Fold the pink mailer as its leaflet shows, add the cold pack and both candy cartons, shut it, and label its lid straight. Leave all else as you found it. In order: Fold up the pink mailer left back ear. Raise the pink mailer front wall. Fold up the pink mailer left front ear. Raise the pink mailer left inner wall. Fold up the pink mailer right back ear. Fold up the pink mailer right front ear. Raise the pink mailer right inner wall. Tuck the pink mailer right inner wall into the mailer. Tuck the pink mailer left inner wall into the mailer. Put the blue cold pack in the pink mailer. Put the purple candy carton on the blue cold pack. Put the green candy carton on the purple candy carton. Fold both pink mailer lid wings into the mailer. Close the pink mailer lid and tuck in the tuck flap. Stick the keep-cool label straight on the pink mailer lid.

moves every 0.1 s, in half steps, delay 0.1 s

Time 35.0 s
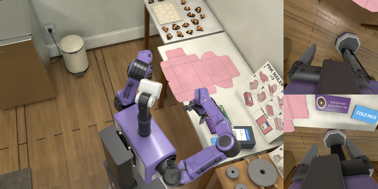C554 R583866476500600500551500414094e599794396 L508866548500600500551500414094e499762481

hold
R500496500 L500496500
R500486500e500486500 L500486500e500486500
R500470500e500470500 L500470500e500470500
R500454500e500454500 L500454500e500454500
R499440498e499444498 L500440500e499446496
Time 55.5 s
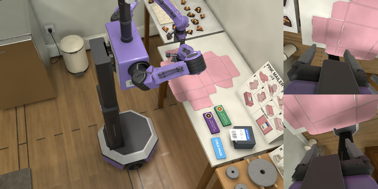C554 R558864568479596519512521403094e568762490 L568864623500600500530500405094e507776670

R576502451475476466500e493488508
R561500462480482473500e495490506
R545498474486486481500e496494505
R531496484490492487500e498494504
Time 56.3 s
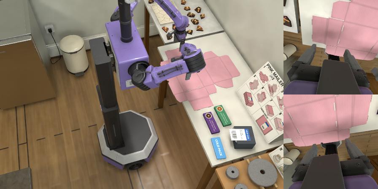C554 R573864558500600500530500405094e567759491 L568864623500600500530500405094e507776670

hold
hold
R510532527508500477500 L514514512500500500484
R521562554514502455500e485488601 L530530523500500500468
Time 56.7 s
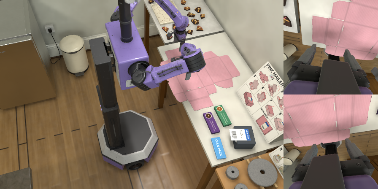C554 R573864559500600500530500405094e567759491 L568864623500600500530500405094e507776670

R526590578519500436500e472492656 L542542533
R526594588522500429500e463514678 L547548540500500500483
R524594592523498428500e466552672 L548548541
R523592590525498429500e488600641 L548548537500500500484
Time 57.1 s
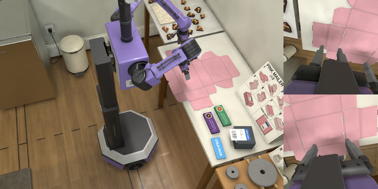C554 R578878570533594508529498404094e564758511 L575871628500600500530500405046e511779669

R518588584524498435500e510638600 L548546534
R515584574523498443500e519654566 L548546534500500500484
R507572550516500461500e523638528 L549546536
R503560528510500477500e523612500 L546546535500500500493
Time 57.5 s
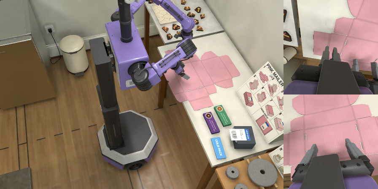C554 R581892583563576518529499404094e563777530 L583878634499600500530500405014e515785667

R500544510e521580484 L542540533
R500534500e517552480 L535534526502502499495
R500522497e512540483 L527524520
R499514498e509530486 L517518512
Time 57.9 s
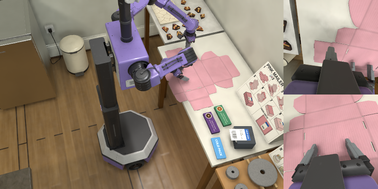C554 R581899585568571520529500404094e566792530 L589885639499600500529500404000e519791664

L510510507
L505506504
hold
hold
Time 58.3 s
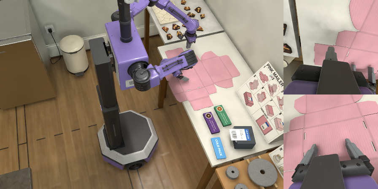C554 R581899585569570521529500404094e568795528 L591887640500600500529500404000e521793663

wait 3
L503502500
L504502502
hold
hold
L503500500
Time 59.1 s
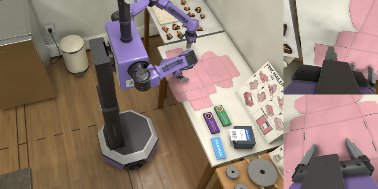C554 R581899585569570521529500404094e568795528 L591887640500600500529500404000e521793663

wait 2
R500514497e505512494 L519540506
R500516497 L534576509
R500518497 L536594508
R502520499e508530481 L528582504
L514556499e516542478
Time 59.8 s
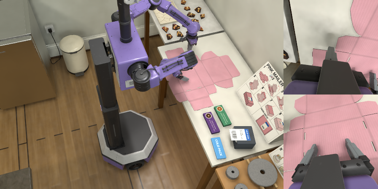C554 R581899585569569521529500404094e568796527 L595895641499600500529500404000e525799659

R500522497 L508536497e508526487
L507518492
L507508490
L508504487
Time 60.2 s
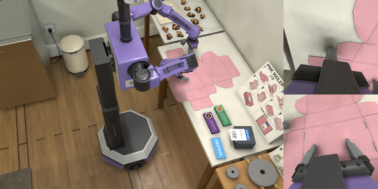C554 R581899585570569521529500404094e569799525 L596902641500600500529500404000e527804656

L508504484
hold
hold
hold
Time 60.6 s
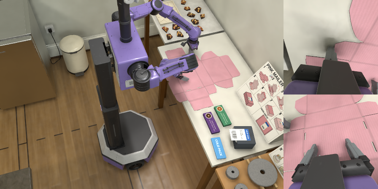C554 R581899585570569521529500404094e569799525 L597902639500600501529501404000e528804655

L504494495
L505486494
L506474491
L506468488
L508464484
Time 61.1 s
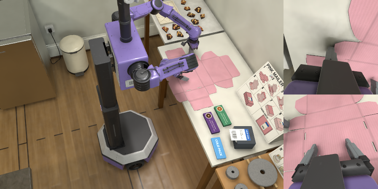C554 R581899585570569521529500404094e569799525 L597900639500600501529501404000e527803655

L510462480
L511462474
L513464470
L514468465e505484494
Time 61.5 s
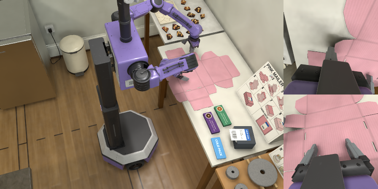C554 R581899585570569521529500404094e569799525 L598894637500600501529501404000e528799655

L516472461497500500500e507488492
L518478454e510494487
L521484447e514494479
L521494442e520500473
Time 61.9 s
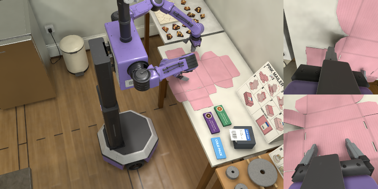C554 R581899585570569521529500404094e569799525 L599888632500600501530501404000e528796654

L522498446497500500500e520502473
L516500468485500496500e498510501
L510500500471500492500
L505498534456500488500
